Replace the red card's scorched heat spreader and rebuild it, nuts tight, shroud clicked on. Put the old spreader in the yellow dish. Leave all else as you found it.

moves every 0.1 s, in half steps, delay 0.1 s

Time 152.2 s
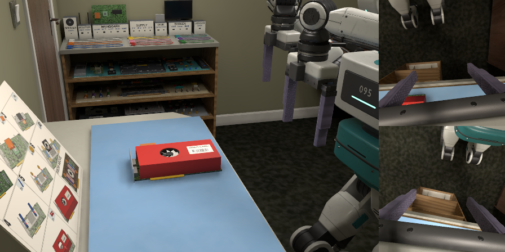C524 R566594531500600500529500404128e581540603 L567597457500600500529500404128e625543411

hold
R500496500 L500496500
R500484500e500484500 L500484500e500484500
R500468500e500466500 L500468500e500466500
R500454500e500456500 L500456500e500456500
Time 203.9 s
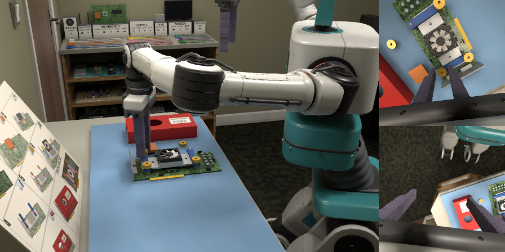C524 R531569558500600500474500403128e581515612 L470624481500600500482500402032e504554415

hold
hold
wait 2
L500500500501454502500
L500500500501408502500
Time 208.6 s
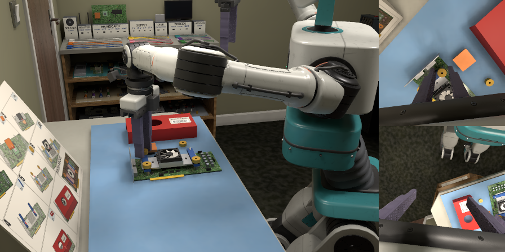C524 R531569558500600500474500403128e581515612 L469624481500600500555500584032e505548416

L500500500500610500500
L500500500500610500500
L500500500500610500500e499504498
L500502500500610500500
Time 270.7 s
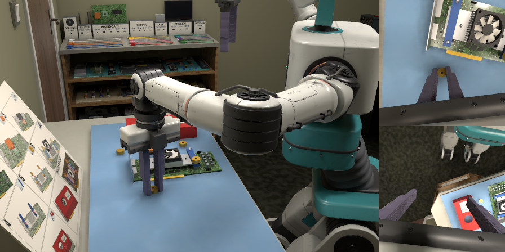C524 R531569558500600500474500403128e581515612 L479631445500600500583500556020e524559386

hold
L500500500500500500512
hold
hold
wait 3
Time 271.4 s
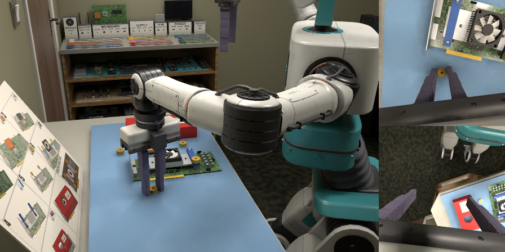C524 R531569558500600500474500403128e581515612 L479631445500600500583500556032e524559386

L500498500
L500488500
L500472500
L500454500
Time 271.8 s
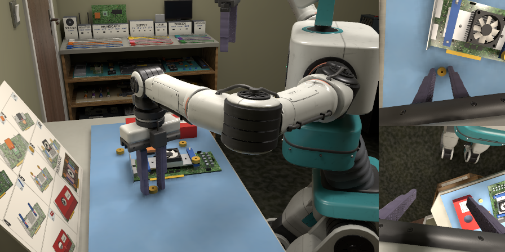C524 R531569558500600500474500403128e581515612 L479628445500600500583500556032e524558386

L500442500500502500500
L504450505500514500500
L508470510500530500500
L516486515499554498500
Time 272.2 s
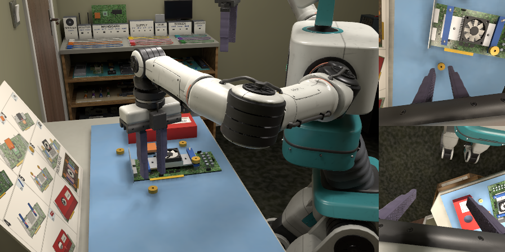C524 R531569558500600500474500403128e581515612 L480618446499600500589501546032e524556386

L522496519499574498500
L526500522500588500500e497496503
L526502524500594500500e497494503
L527500526500596500500e494496507
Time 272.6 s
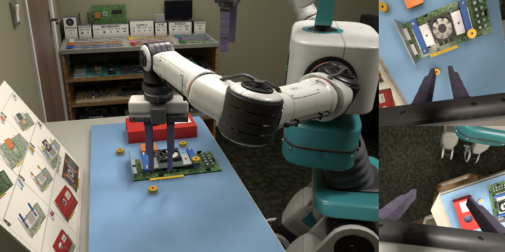C524 R531569558500600500474500403128e581515612 L485617451499600500599500484032e524555387

L529500525499598498500
L529500525499598498500
L529500525500598500500
L527500526500598500500
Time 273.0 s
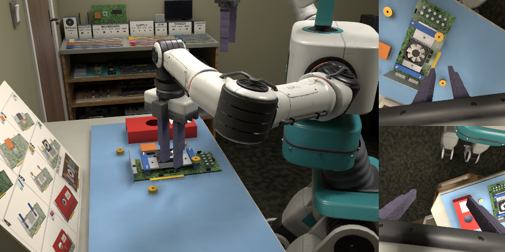C524 R531569558500600500474500403128e581515612 L491617457499600500561500421032e522555389

L527500526500596500500e490494512
L529500525499596498500e491492510
L529500525499596498500e488496513
L527502526502596499500e489498515
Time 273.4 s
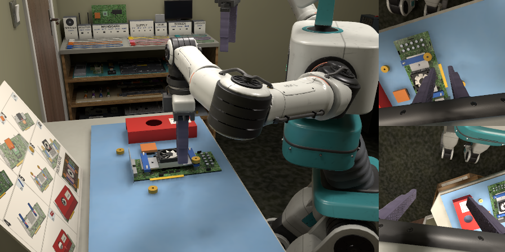C524 R531569558500600500474500403128e581515612 L498617463500600499491499400032e519555391

L527500526502596499500
L526498524500592500500
L524502523500582500500
L517512517500562500500
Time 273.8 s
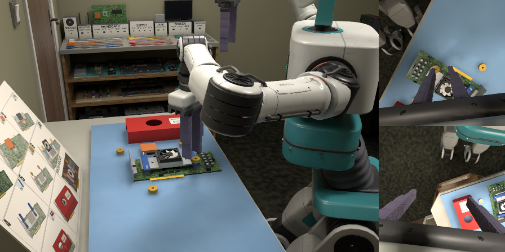C524 R531569558500600500474500403128e581515612 L503617468500600500430500429032e516555394

L512518510500542500500
L506514504500520500500
hold
L500500500
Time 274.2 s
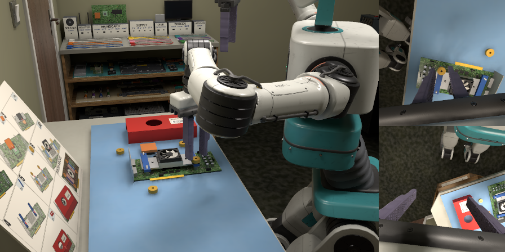C524 R531569558500600500474500403128e581515612 L505620470500600500417500444032e515556395

hold
L500502500
L499512503500498500500
L500522504500496500500
L500520504
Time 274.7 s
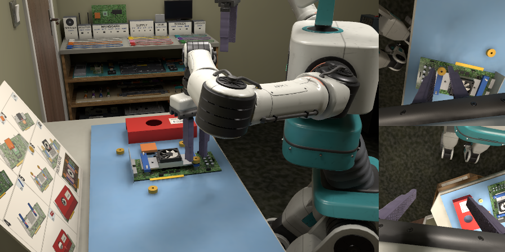C524 R531569558500600500474500403128e581515612 L505622470500600500418500442032e515557396

L501514502500500500480
hold
hold
hold
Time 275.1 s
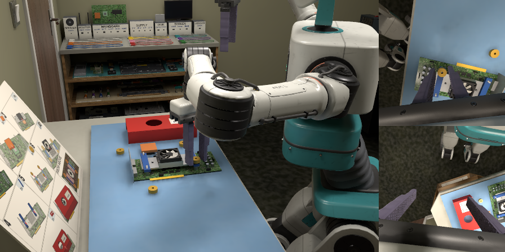C524 R531569558500600500474500403128e581515612 L505624470500600500418500442032e514558396

hold
hold
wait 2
L500500500500454500500e501492502
L500500500500406500500
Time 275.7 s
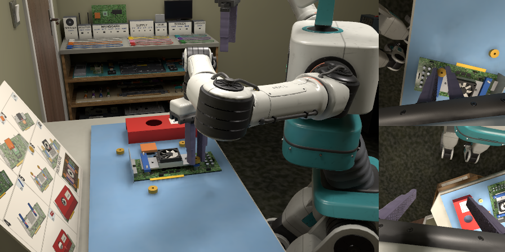C524 R531569558500600500474500403128e581515612 L505624470500600500421500439020e515557396

L500500500502392499500
L500500500502392499500e503490501
L500500500500392500500
L500500500500390500500
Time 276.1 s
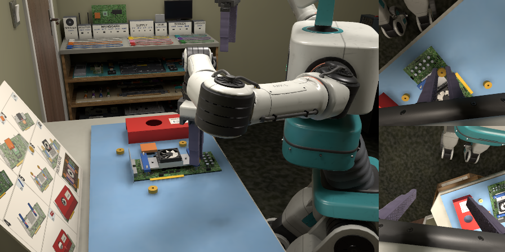C524 R531569558500600500474500403128e581515612 L505624470500600500491500400020e515555396

L500500500502390499500
L500500500502392499500e503492501
L500500500500392500500
L500500500500390500500
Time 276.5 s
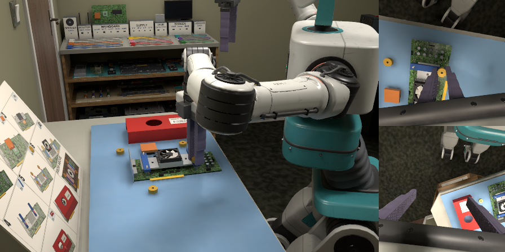C524 R531569558500600500474500403128e581515612 L505624470500600500568500426020e515554396

L500500500500390500500
L500500500500392500500e502492499
L500500500500392500500
L500500500500392500500
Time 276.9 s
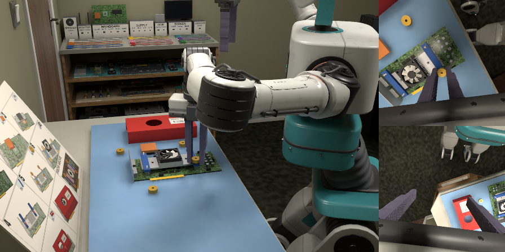C524 R531569558500600500474500403128e581515612 L505624470500600500600500501020e515553396

L500500500500390500500
L500500500500390500500e502490499
L500500500500392500500
L500500500500392500500
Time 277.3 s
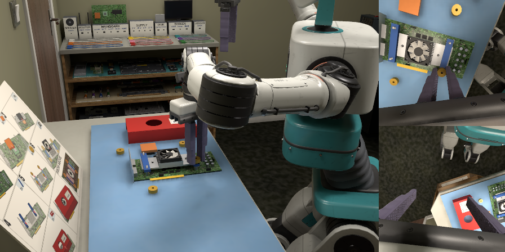C524 R531569558500600500474500403128e581515612 L505624470500600500567500575020e515552396

L500500500500390500500e502494499
L500500500500390500500
L500500500500392500500e503490501
L500500500500392500500
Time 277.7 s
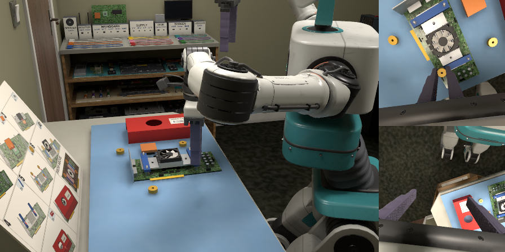C524 R531569558500600500474500403128e581515612 L505624470500600500489500599020e516550396

L500500500500392500500
L500500500500390500500
L500500500500390500500e503488501
L500500500500400500512
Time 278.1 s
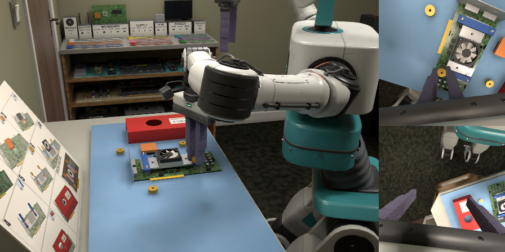C524 R531569558500600500474500403128e581515612 L505624470500600500419500559020e516549396

L500500500500438500500
L500500500500478500500
hold
hold
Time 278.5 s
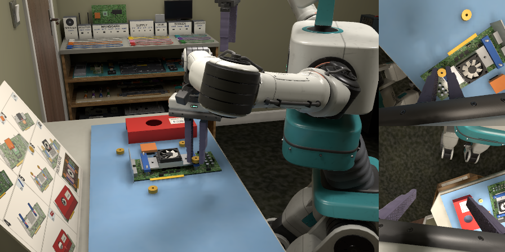C524 R531569558500600500474500403128e581515612 L505624470500600500403500524032e516548397

hold
hold
hold
L500500500500546500500
L500500500500594500500
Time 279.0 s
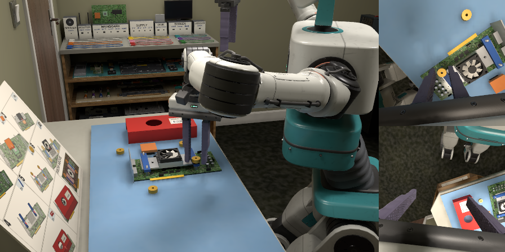C524 R531569558500600500474500403128e581515612 L505624470500600500408500538032e516549397

L500500500500610500500e498504501
L498500501500610500500
L498500501500610500500
L500500500500610500500
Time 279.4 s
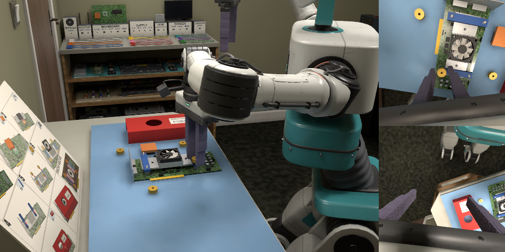C524 R531569558500600500474500403128e581515612 L505624470500600500467500594032e516550397

L502500499500610500500e500506496
L502500499500610500500
L500500500500610500500e501500497
L500500500500612500500
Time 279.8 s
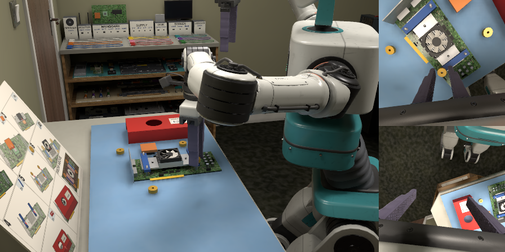C524 R531569558500600500474500403128e581515612 L505624470500600500548500588032e515552396

L500500500500612500500
L500502500500610500500
L500500500500610500500e499506498
L500500500500610500500
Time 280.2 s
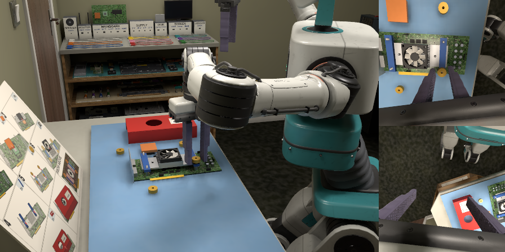C524 R531569558500600500474500403128e581515612 L505624470500600500598500521032e515553396

L500500500500610500500
L500500500500610500500e500502500
L500500500500610500500
L500500500500610500500
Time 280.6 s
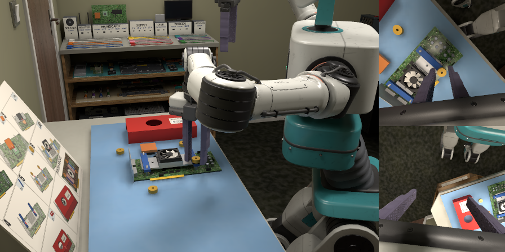C524 R531569558500600500474500403128e581515612 L505624470500600500581500441032e515554396

L500500500500610500500
L500500500500610500500e499504503
L500500500498610501500
L500500500498612501500
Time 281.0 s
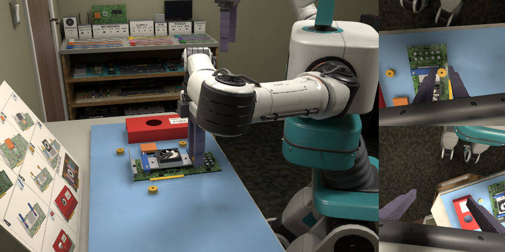C524 R531569558500600500474500403128e581515612 L505624470500600500510500400032e515556396

L500500500500612500500e500504500
L500500500500610500500
L500500500500610500500
L500500500500602500480e500500500
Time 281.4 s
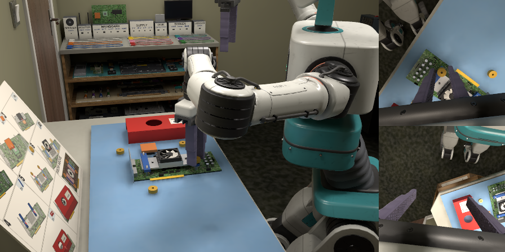C524 R531569558500600500474500403128e581515612 L505624470500600500432500427032e515558396

L498500501498562501500
L500500500498522501500
hold
hold
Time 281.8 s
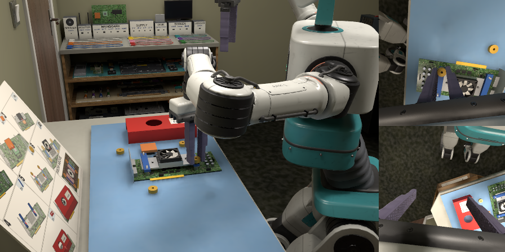C524 R531569558500600500474500403128e581515612 L505624471500600500414500449020e514557396

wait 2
L499500498500452500500
L499500498500406500500
L500500500500392500500
L500500500500390500500e502490499
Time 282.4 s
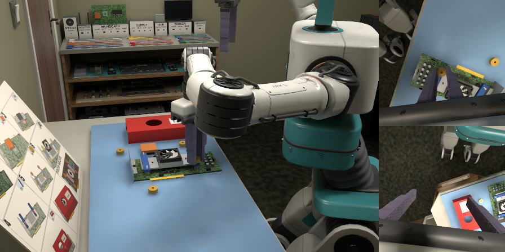C524 R531569558500600500474500403128e581515612 L505624470500600500445500416020e514557396

L500500500500388500500
L500500500500388500500
L500500500500390500500
L500500500500390500500e502490499
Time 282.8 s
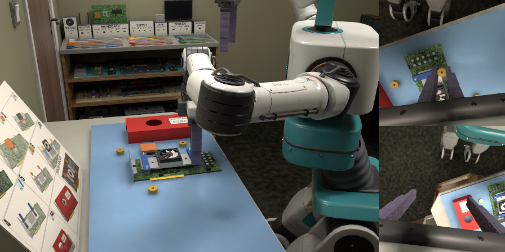C524 R531569558500600500474500403128e581515612 L505624470500600500527500404020e515556396

L500500500500390500500
L500500500500390500500
L500500500500390500500
L500500500500390500500e502492499
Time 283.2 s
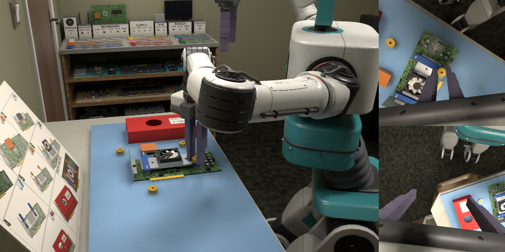C524 R531569558500600500474500403128e581515612 L505624470500600500590500456020e515555396

L500500500500390500500
L500500500500388500500
L498500501500388500500e501488504
L498500501500390500500
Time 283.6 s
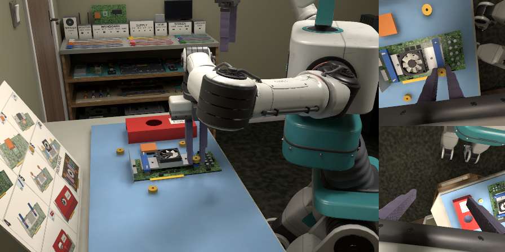C524 R531569558500600500474500403128e581515612 L505624470500600500592500538020e515552396

L498500501500390500500
L498500501500390500500
L498500501500390500500
L498500501500388500500e501486504
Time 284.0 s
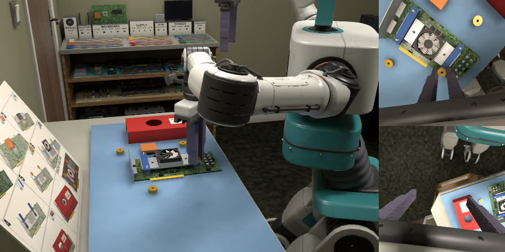C524 R531569558500600500474500403128e581515612 L505624470500600500533500594020e516552396

L498500501500388500500
L498500501500390500500
L497500499500390500500
L497500499500390500500
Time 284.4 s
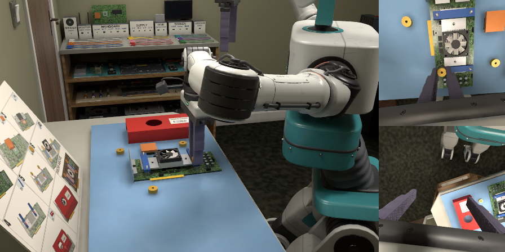C524 R531569558500600500474500403128e581515612 L505624470500600500451500587020e516550396

L497500499500390500500e501490504
L497500499500396500512
L499500498500436500500
L499500498500478500500
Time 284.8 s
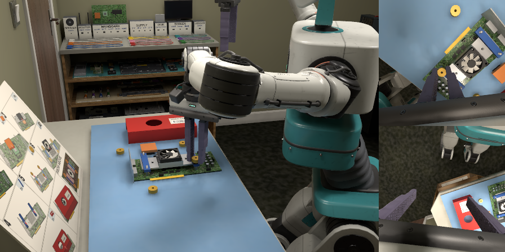C524 R531569558500600500474500403128e581515612 L505624471500600500404500528020e516548397

hold
hold
hold
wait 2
L500500500500546500500
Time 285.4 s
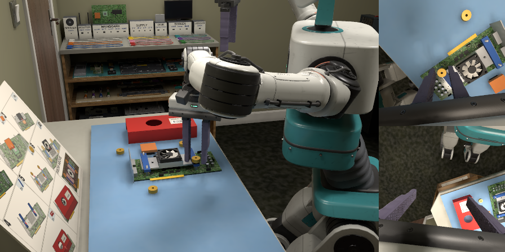C524 R531569558500600500474500403128e581515612 L505624470500600500403500525032e516549396

L500500500500594500500e500502500
L500500500500610500500
L501500502500610500500
L500500500500610500500
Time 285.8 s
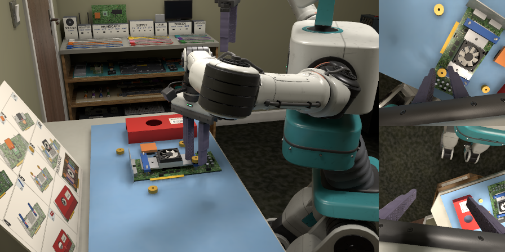C524 R531569558500600500474500403128e581515612 L505624470500600500439500579032e516550396

L500500500500610500500e498504501
L500500500500610500500
L500500500500612500500
L500500500500612500500e500502500
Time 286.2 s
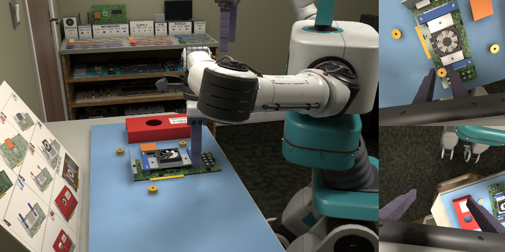C524 R531569558500600500474500403128e581515612 L505624470500600500519500598032e515552396

L500500500500610500500
L500500500500610500500
L500500500500610500500
L500500500500610500500e499504498
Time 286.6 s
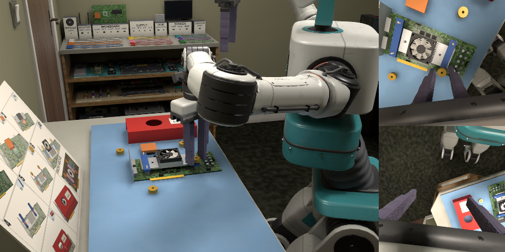C524 R531569558500600500474500403128e581515612 L505624470500600500586500551032e515553396

L500500500500610500500
L500500500500610500500
L500502500500610500500
L500500500500610500500e500502500
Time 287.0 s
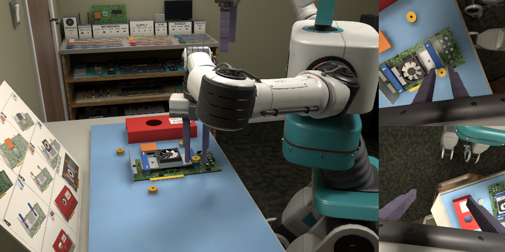C524 R531569558500600500474500403128e581515612 L505624470500600500595500469032e515555396

L500500500500610500500
L500500500500612500500
L500500500500612500500
L500500500500610500500e500502500
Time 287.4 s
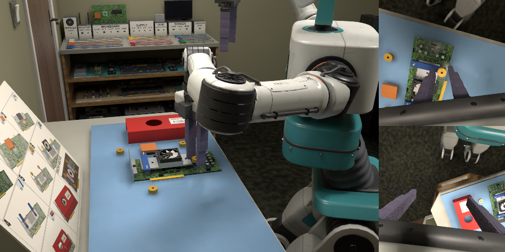C524 R531569558500600500474500403128e581515612 L505624470500600500540500408032e515556396

L500500500500610500500
L500500500500610500500
L500500500498610501500e498502501
L500500500498610501500
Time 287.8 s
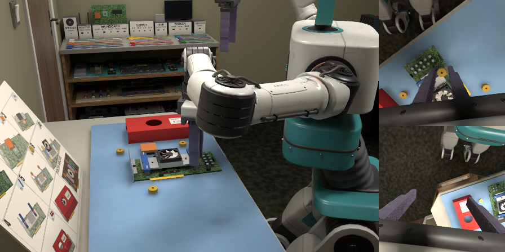C524 R531569558500600500474500403128e581515612 L505624470500600501458501409032e515557396

L500500500500602500480
L500500500500564500500
hold
hold
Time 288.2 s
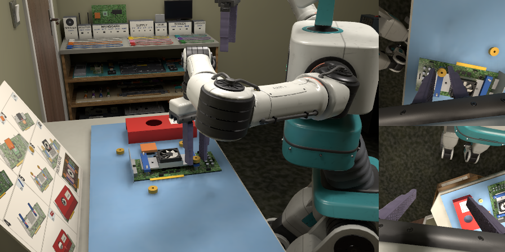C524 R531569558500600500474500403128e581515612 L505624470500600500414500449031e515558396

L500500500500500500500
hold
hold
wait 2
L500500500500452500500e501492502
